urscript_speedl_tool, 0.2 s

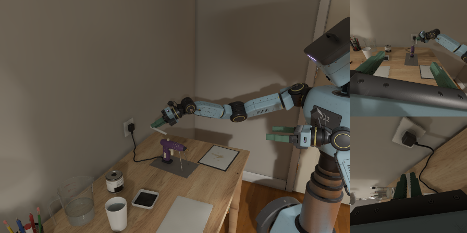R -126 561 1175, -87 46 -15, 28 73 62, 10. L 340 421 800, -86 13 49, 51 18 84, 110. Camera 722, -1 40 92, 100 3 0

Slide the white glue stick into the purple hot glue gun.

speedl(in_tool([-0.012, 0.004, 0.133, 0.02, 0.02, -0.03]), a=5) # right
rq_move(255) # right
speedl(in_tool([0.000, 0.000, 0.000, 0.00, 0.00, 0.00]), a=5) # left
rq_move(0) # left
